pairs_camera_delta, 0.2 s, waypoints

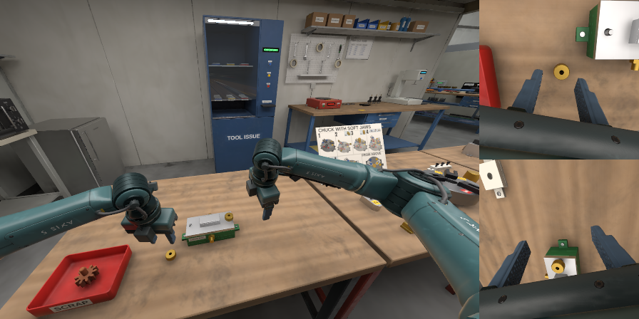R 66 141 512, 1 73 68, 28 65 -71, 82. L -221 228 460, 0 78 62, 100 0 -1, 44. Base. Camera 506, 0 -89 -46

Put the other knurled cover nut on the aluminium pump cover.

R: position x=+42 y=-3 z=-10 rotation rx=+6.0 ry=-6.2 rz=-3.2 grip=+28 | L: position x=+9 y=+25 z=+14 rotation rx=-8.0 ry=+0.0 rz=+0.0 grip=-1 | base forward=+0 left=+0 turn_left=+0.0
